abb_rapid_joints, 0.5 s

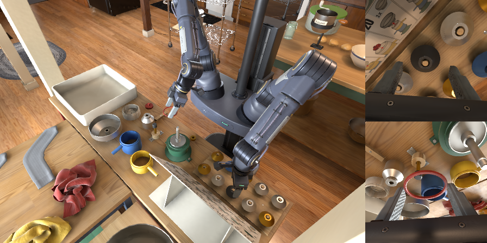R joints -32 22 4 118 -53 57 -76, 406 -104 982, 36 -26 -90, 57 82 -1, 66. L joints 12 29 -1 106 -28 43 -42, 438 304 860, 0 0 -100, -76 -65 0, 72. Torso joints 494. Base. Camera 883 454 1670, -49 -49 -72, -70 71 0
T_ROB_R: MoveAbsJ [-32.5,21.6,4.2,118.0,-53.0,57.5,-76.1], vmax, fine, tool0;
T_ROB_R: g_MoveTo 65.9;
T_ROB_L: MoveAbsJ [11.9,29.4,-0.9,106.2,-28.2,43.3,-41.9], vmax, fine, tool0;
T_ROB_L: g_MoveTo 72.0;
Set_torso [494.3];
Set_base [0.0,0.0,0.0];

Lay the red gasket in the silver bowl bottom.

T_ROB_R: MoveAbsJ [-37.1,36.0,5.7,104.5,-52.4,60.6,-71.6], vmax, fine, tool0;
T_ROB_R: g_MoveTo 63.2;
T_ROB_L: MoveAbsJ [11.9,29.3,-0.9,106.2,-28.2,43.3,-41.9], vmax, fine, tool0;
Set_base [-0.1,-0.2,0.0];
